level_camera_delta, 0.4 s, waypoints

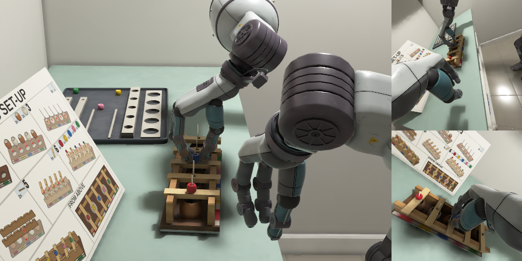R 9 471 1025, -1 100 0, -100 -1 5, 10, tips 21 43 153, 34 74 154, 9 72 155. L 110 417 678, 0 100 0, 40 0 -92, 20, tips 21 -38 153, 30 -78 155, 6 -78 154. Base. Camera 559, 1 38 92, 100 -2 0

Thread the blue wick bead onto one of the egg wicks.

R500501500500500500497t500501500i500498500m500498499 L500500500500500500501t500500500i500500500m500500500 B500500500
